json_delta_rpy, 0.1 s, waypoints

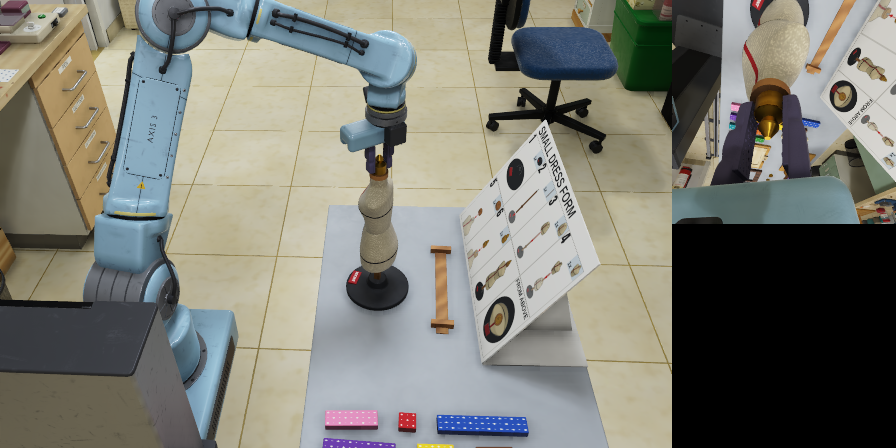R 341 -378 320, 0 1 -100, 50 -86 0, 22. Base. Camera -571 -374 971, 75 7 -66, 7 -100 -3

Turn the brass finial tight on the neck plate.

{"arm": {"position": {"x": -5.9, "y": -2.0, "z": -1.0}, "rotation": {"roll": 0.2, "pitch": 0.5, "yaw": -24.9}, "grip": 0.00}, "base": {"forward": -0.1, "left": 0.0, "turn_left": 0.0}}
